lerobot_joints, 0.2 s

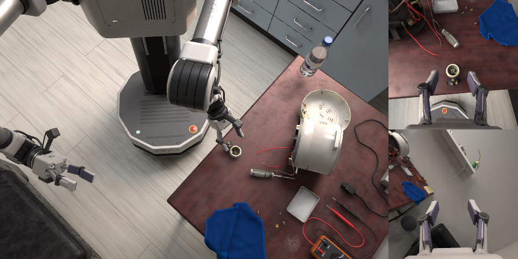R joints 111 20 106 100 -90 -56, 579 -173 306, 48 86 13, 40 -36 84, 63. L joints 103 -18 132 34 59 31, 424 276 87, 50 40 -77, 63 -78 0, 63. Torso joints 731. Camera 736 115 1139, -32 3 -95, 6 100 1
{"right_j1.pos": 110.5, "right_j2.pos": 20.4, "right_j3.pos": 105.9, "right_j4.pos": 100.0, "right_j5.pos": -90.3, "right_j6.pos": -56.2, "right_grip.pos": 66, "left_j1.pos": 102.9, "left_j2.pos": -17.9, "left_j3.pos": 131.6, "left_j4.pos": 34.4, "left_j5.pos": 58.5, "left_j6.pos": 31.2, "left_grip.pos": 66, "t1.pos": 730.6}

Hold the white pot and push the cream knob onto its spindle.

{"right_j1.pos": 110.5, "right_j2.pos": 20.4, "right_j3.pos": 105.9, "right_j4.pos": 100.0, "right_j5.pos": -90.2, "right_j6.pos": -56.2, "right_grip.pos": 66, "left_j1.pos": 99.6, "left_j2.pos": -15.0, "left_j3.pos": 128.1, "left_j4.pos": 34.0, "left_j5.pos": 60.0, "left_j6.pos": 28.4, "left_grip.pos": 66, "t1.pos": 730.6}
